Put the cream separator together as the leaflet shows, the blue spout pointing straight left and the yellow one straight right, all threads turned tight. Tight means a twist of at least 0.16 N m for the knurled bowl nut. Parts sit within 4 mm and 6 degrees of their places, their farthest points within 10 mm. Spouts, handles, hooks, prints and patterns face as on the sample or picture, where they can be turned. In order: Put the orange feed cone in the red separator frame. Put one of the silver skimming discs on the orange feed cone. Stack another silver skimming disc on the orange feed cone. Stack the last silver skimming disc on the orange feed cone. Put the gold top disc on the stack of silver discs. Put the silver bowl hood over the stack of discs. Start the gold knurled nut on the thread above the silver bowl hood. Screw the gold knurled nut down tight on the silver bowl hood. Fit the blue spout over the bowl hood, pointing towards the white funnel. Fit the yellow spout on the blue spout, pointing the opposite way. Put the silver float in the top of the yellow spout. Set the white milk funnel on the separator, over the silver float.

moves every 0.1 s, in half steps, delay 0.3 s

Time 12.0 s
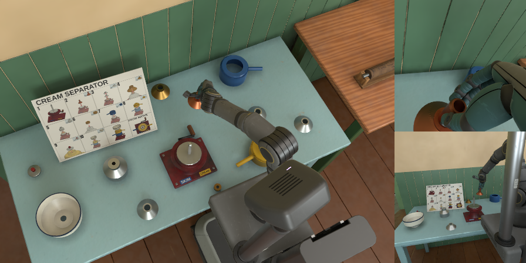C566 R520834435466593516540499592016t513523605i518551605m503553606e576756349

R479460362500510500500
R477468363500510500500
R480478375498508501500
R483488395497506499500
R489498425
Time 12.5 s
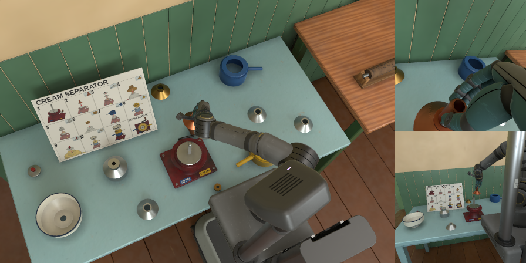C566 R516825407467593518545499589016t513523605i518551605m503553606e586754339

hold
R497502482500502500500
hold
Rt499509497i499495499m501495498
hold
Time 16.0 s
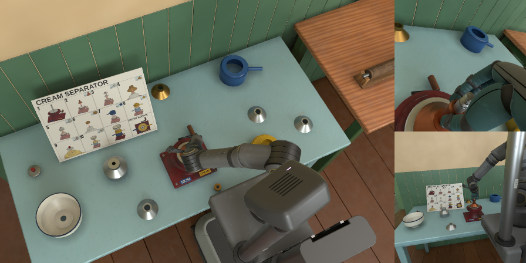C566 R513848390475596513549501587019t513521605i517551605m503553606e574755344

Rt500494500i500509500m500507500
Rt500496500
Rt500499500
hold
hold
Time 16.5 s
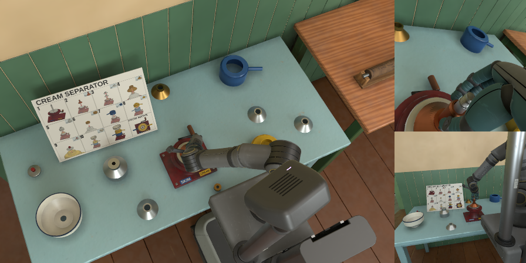C566 R513848390475596513549501587031t513516605i517559605m503560606e574755344

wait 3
R501484502
R501466502
R501442502
R501428502
R501430502
R501440502
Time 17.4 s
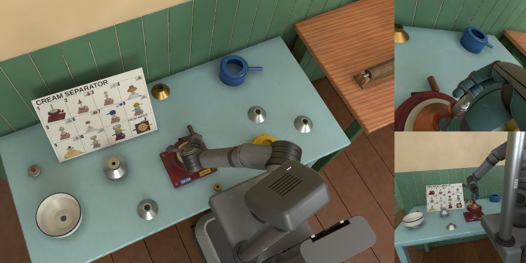C566 R513844390475596513549501587032t513517605i517561605m503561606e576755343

R501462502
R501478502
hold
hold
hold
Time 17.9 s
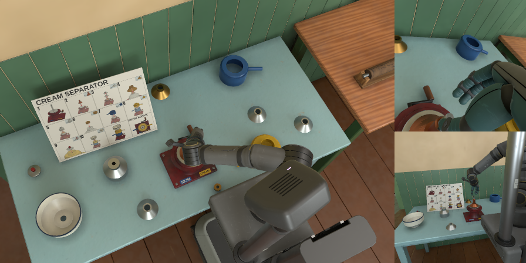C566 R513834390475596513549501587032t513517605i517561605m503561606e582754340

hold
Ri500501501m500499499
Rt500494501i499508502m500491494
Rt500484501i498518501m501479480
Rt500477499i496523498m501479469
Rt500479497i496519496m502486467
Rm501495480
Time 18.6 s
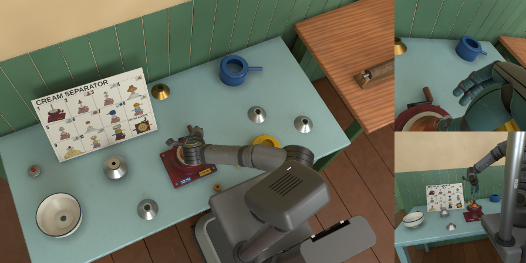C566 R513833390475596513549501587037t513511606i517570607m503550598e582754340

Rm500500490
Ri500501500m500500495
hold
hold
hold
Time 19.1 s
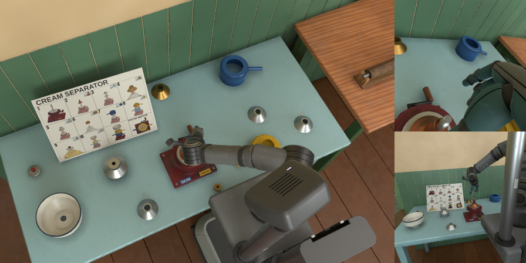C566 R513833390475596513549501587060t513490603i513589604m505537564e582754340

R516504517500504500500t500509500i500495501
R530508537500506500500t500513496i500490499
R554514565501512502500t500516489i500489494
R571518586501516502500t500512488i500487487
R586524597503520501500t500506493i500490490
R595526602503522501500t500502499i500498500m500500499
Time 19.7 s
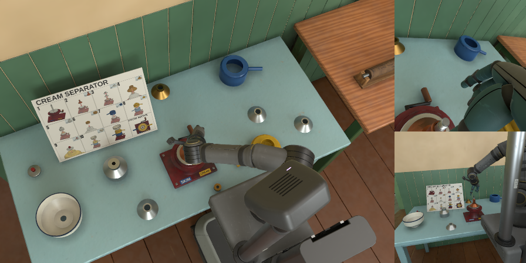C566 R516834393475596513551501586045t513501602i513580604m505537563e583754340

R600528600503524503500t500499499i500500498m501500500
R603528596503524503500t500500499i500501499m501500500
R608530592503526503500t500502499i500497497m500500499
R610532587503526501500t500500499i500500497m499500500
R615534583503526501500i500501500
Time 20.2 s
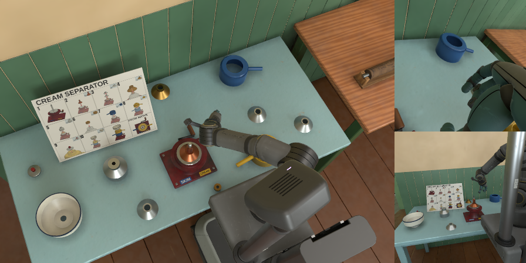C566 R535839415476595519564501577032t513509592i513570594m506537562e583754342

R617536576503526501500t500503499i500498500m500500499
R621536570503526503500t499500500i500499500m500500501
R623536565503528503500t500502500i500497498m500500499
R626538557505528502500t500500499i500500499m500500501
R630538549504528500500t500502499
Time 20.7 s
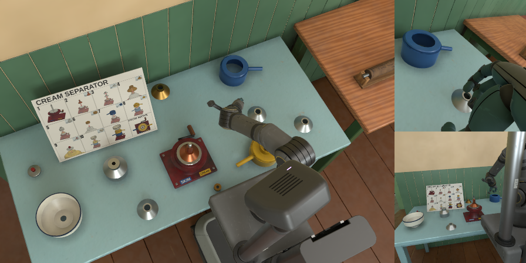C566 R556846430478595524575501566029t513511591i513569593m505537562e581755348

R632540539504528500500t500500499
R634542532504528500500e483514548
R634544524504528500500t500499500
R635544515504528500500
R636544506503528501500
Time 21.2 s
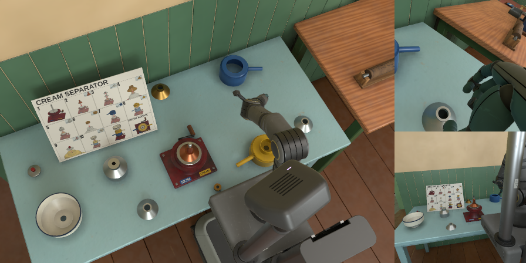C566 R585855441483594531588501548028t513512590i513568591m505536562e579757357

R635546498503528501500
R634548489504528500500
R631550482504528500500
R627554473504526499500
R619556469502524499500
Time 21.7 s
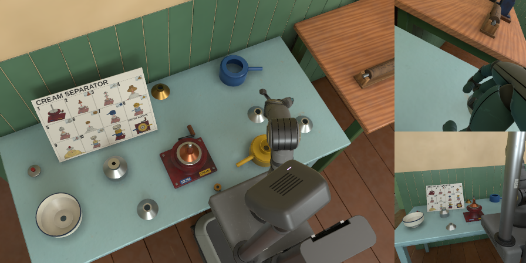C566 R609863443488593535595501532029t513511590i513568591m505537562e576761368

R600554470503520501500
R575548476503516501500
R544534487
R521518494
hold
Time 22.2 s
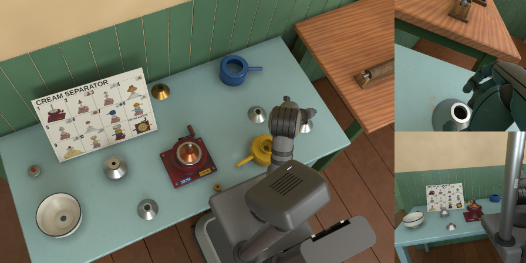C566 R634874438494592539599500516029t513511590i513568591m505537562e585768379

hold
hold
R501516502
R501534504t500502500i500497500
R503544503t501505500i501495500
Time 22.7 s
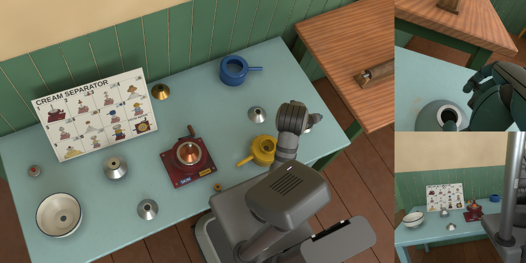C566 R638877437495592539599500513029t513511590i513568591m505537562e587769381

R501540502
R500526500t501504500i501495500
Ri500495500
Ri500495500
Rt500501500i500495500
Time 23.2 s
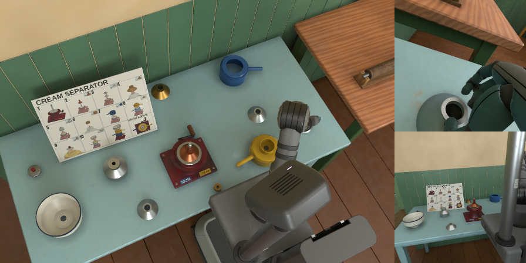C566 R638884437495592539599500513022t514516590i514563591m505537562e590773385

Rt500502500i501495500
Rt499500500i500499500
Rt500503499i501498499m500500499
Rt500505498i501495497m500500497
Rt500506498i501494497
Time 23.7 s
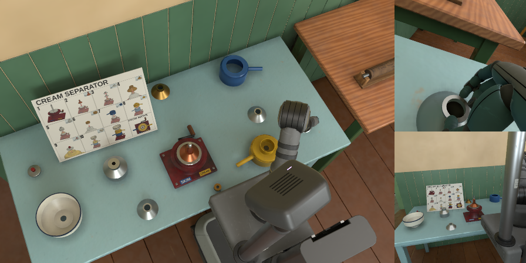C566 R638884437495592539599500513018t514517591i514558592m505537562e590773386

R501498502m500500497
R497486503i501493497m500500497
R493472509500498500500
R479452523500492500500m500500497
R464436540500484500500
R446426563500474500500
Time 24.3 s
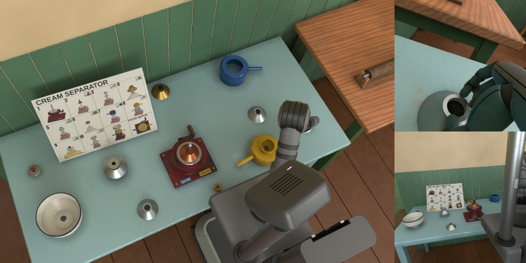C566 R638883437495592539599500513017t514518591i514559592m505537558e589772385

R428424578500466500500t501505498m500500498
R415430588500460500500
R407434591500456500500
R404440588500454500500m500501498
R401444585500452500500
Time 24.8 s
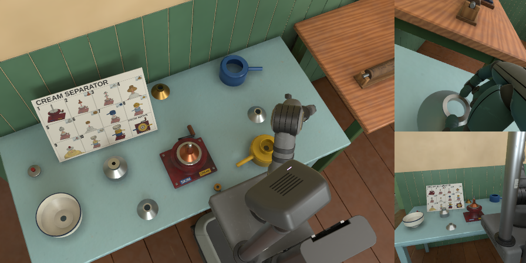C566 R629871447489592538596500527017t514518591i514559592m505537555e580768379

R399446577500452500500
R401450570500452500500
R404452560502450499500
R404456551502450499500
R405458543503450501500
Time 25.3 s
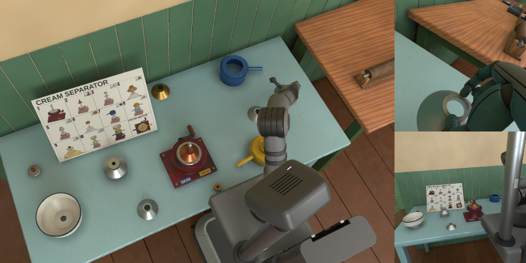C566 R607858466477592531580500560018t514518591i514559592m505538553e572768377

R406460534501450502500
R407462527501450502500e515494494
R410464517500450500500e510494494
R408466507500450500500
R410466497500452500500
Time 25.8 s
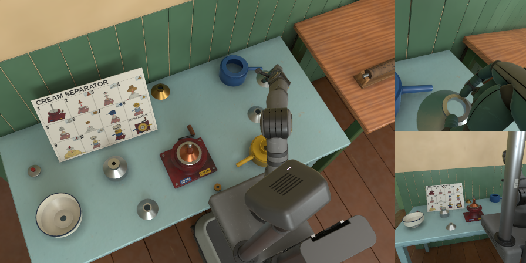C566 R589851473468592523558500582018t514518591i514559592m505538553e576766376

R413468488500452500500
R415470480501450502500
R415470472501450502500
R416472463501450502500
R418472451500450500500
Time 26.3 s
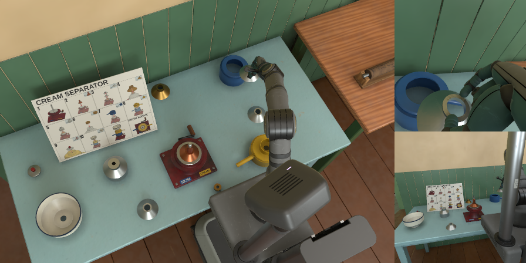C566 R568843473462592510523499597018t514518591i514559592m505538553e577764374

R419476442498450501500
R419476433498450501500
R421476426498452501500
R423478415500450500500
R424478408500450500500
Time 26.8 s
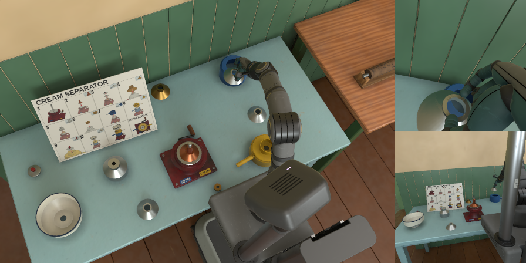C566 R552838463461592496488500599018t514518591i514559592m505538553e579761369

R425480399500450500500
R426480390498450501500
R429482382498452501500
R431484377498452501500
R434486373498454501500
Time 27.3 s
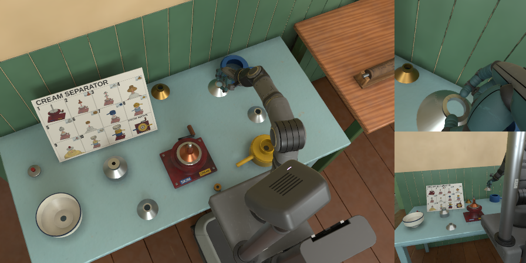C566 R536834443465592483455499589018t514518591i514559592m505538553e580758360

R439488369498456501500
R443490368500458500500
R444492367500458500500
R449496368500460500500
R453498372498464501500
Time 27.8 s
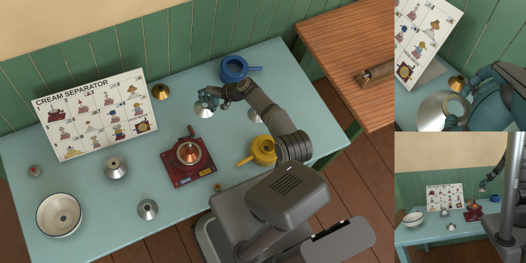C566 R524831419471592473432500573018t514518591i514559592m505538553e583755348

R462502390498470501500
R470504415498476501500
R484504448
hold
R497500493
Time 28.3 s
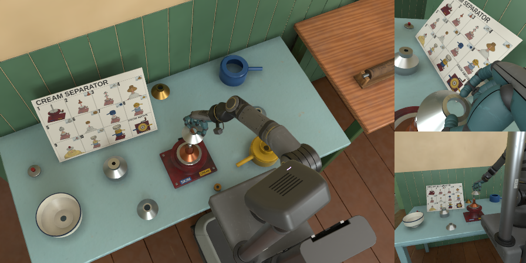C566 R514831392479592467415499552018t514518591i514559592m505538553e586754338

hold
hold
hold
R501514504499500498500
R502532506500500496500
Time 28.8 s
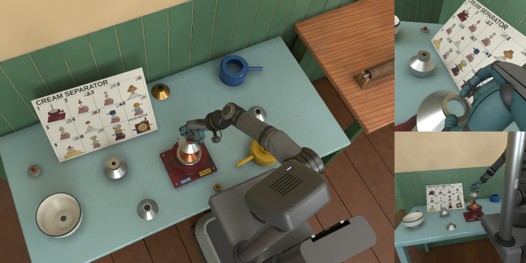C566 R513831389480592466413500549018t514518591i514559592m505538553e586754338

R502546506
R501552504
R503554501
R503554501
R503554501
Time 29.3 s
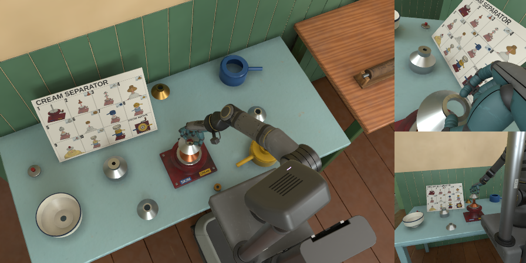C566 R513837389482592466413501549018t514518591i514559592m505538553e584754341

R501554502
R501554502
R501552502
R501544502
R502534499
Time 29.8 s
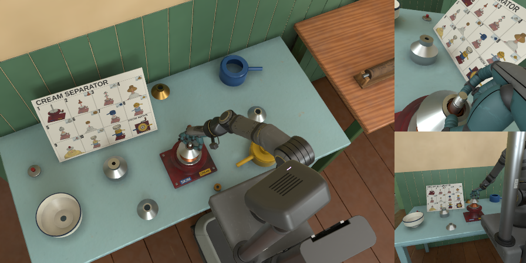C566 R513850389482592466413501549018t514518591i514559592m505538553e581755347

R500520500
hold
R501502502
hold
hold
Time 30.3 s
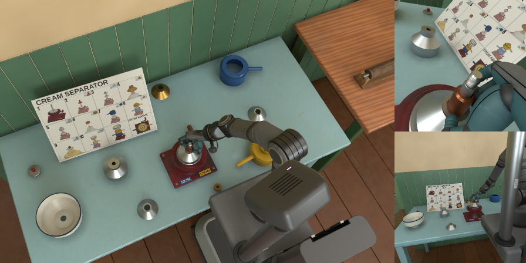C566 R513855389482592466413501549018t514518591i514559592m505538553e578756352

Rt500503499i500496499
Rt501500500i500499500
Rt500499500i500501500
Rt500498500i500502500
Rt499497500i500504500
Rt499496500i499506500m500499504
Rm500498506
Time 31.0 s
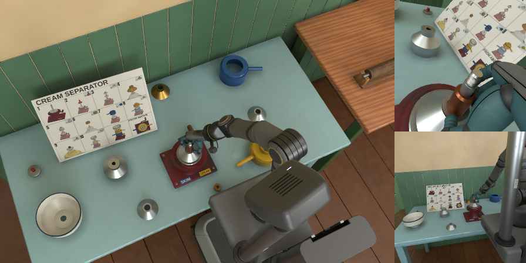C566 R513855389482592466413501549019t514517591i514560592m505538553e578756352

Rm500499507
Rm500500505
Rm500501504
hold
Rm500500501
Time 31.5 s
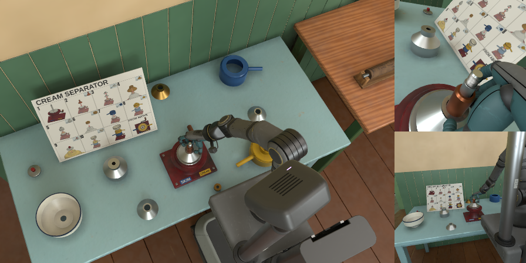C566 R513855389482592466413501549025t513513591i513565592m505536559e578756352

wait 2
R500480500
R501458502
R501428502
R503408501t500498500i500502500
R500406500
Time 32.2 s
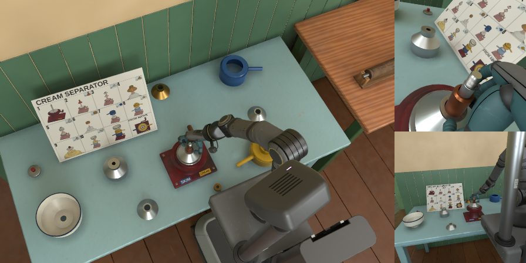C566 R513852389482592466413501549026t513513591i513566592m505536562e579755350

R496416495500498500500m500500501
R477438481500490500500
R452460461500482500500
R427482437498472501500
R409500418498464501500
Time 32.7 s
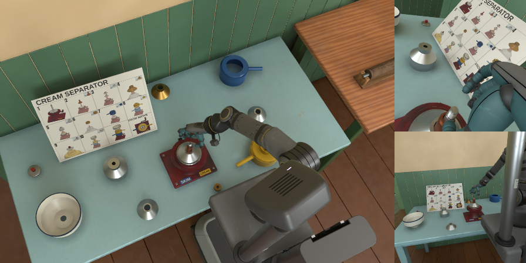C566 R512836388482592466412501548028t513511591i513567592m505536562e585754340

R401516404499460503500
R401530398499458503500
R406544395499458503500
R414556394499458503500
R424570397499458503500
